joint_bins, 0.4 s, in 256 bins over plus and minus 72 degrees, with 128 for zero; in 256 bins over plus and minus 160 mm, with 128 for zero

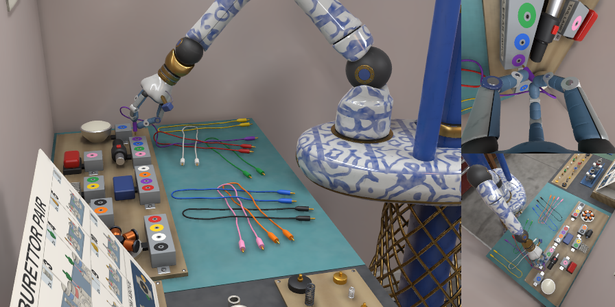R joints 21 38 14 103 65 1 -79, 680 -78 926, 64 2 -77, 77 2 64, 12, tips 0 -27 147, 6 -4 138, -6 -4 138. Torso joints 538. Base. Camera 351 1390 1476, 4 -91 -41, -100 -4 1

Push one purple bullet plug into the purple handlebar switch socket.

128 128 128 128 128 128 128 37 128 128 128 128 128 128 128 128 128 128 128 128 128
